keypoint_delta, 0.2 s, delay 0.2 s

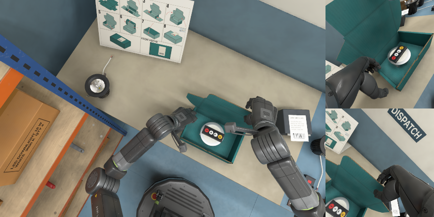R 301 719 152, 5 99 12, 32 -13 94, 24, tips 15 28 124, 21 66 125, 4 69 125, -12 67 122, -27 70 109. L 103 905 133, 9 99 -11, -78 0 -62, 63, tips 15 -8 124, 21 -86 125, 4 -86 125, -12 -87 122, -28 -88 109. Base. Camera 1762, 1 97 22, 100 -1 0

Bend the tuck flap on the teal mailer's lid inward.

R500525500504498512496501487t500506499i500496499m500497500r500499500l500499500 L500509500497499497504499502t500500500m500499500r500500500l500501500 B500500500
